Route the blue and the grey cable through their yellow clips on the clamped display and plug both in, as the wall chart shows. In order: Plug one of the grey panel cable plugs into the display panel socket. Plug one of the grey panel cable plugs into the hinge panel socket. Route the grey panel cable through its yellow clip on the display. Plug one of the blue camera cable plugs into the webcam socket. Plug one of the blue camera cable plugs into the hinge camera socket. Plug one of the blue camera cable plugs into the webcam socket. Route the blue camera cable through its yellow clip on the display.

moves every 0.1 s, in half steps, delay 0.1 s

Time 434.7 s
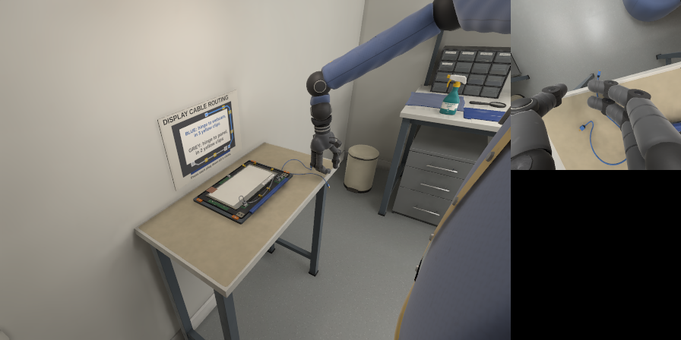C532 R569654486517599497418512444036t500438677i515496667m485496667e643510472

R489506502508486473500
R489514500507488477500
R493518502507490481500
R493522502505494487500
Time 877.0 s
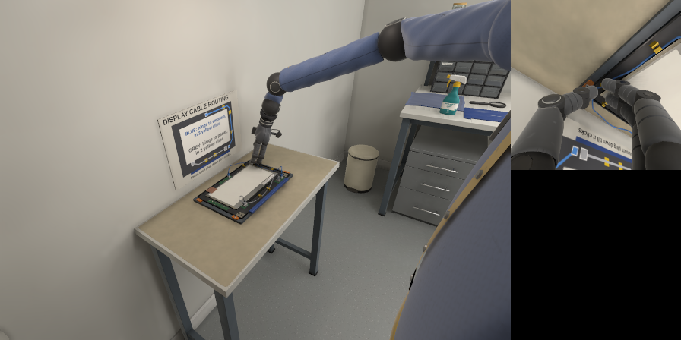C532 R496655523470595506503507400009t500492674i515519678m485528678e611530473

hold
R499500497497500497500
R498504499491500495500
R497506501486500492500
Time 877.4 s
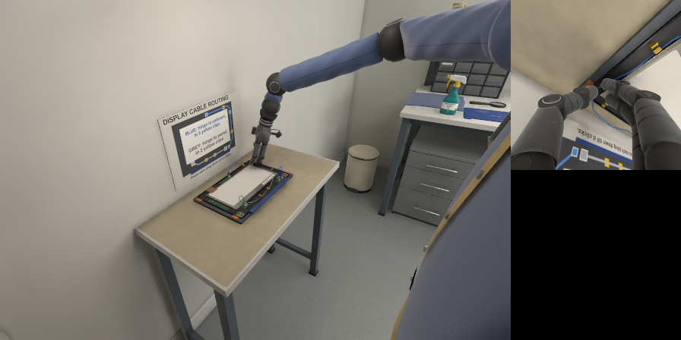C532 R496656522471596504504505400009t500492674i515519678m485528678e611530473

R499504502486500492500
R501500498490500494500
R501498498i500500501
Ri500500502
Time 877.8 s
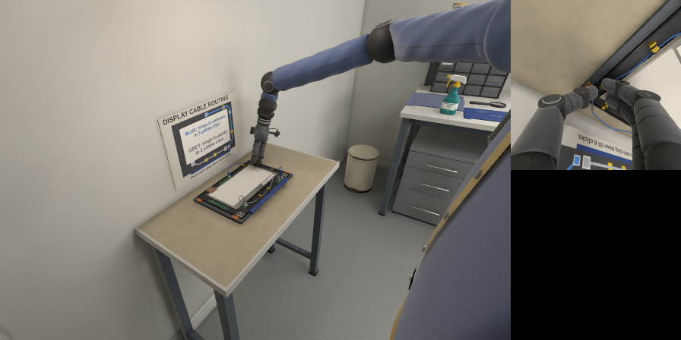C532 R496657523475597495504496400009t500492674i515518677m485528678e603531473

hold
R500498496502498501500i500500502
R497500497500492500500i500501501
R495500496498484499500i500502501
